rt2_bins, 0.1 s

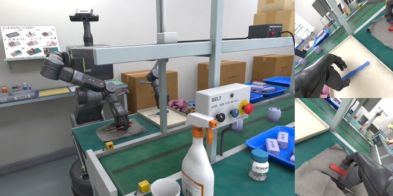R 524 -2 16, 0 0 -100, 100 8 0, 25, tips 15 27 124, 24 67 125, 6 67 125, -10 40 67, -21 39 60. L 462 290 46, 2 0 -100, -100 5 -2, 32, tips 15 -23 124, 24 -70 125, 6 -70 125, -10 -40 66, -21 -39 60. Base. Camera 1483 -398 461, -83 48 -27, 51 86 -5

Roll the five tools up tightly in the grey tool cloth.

0 128 128 128 128 128 128 189 128 128 128 128 128 128 128 128 128 128 128 128 128 128 128 128 127 123 128 128 130 172 128 128 128 128 128 128 128 128 128 128 128 128 128 128 128 128 128 128
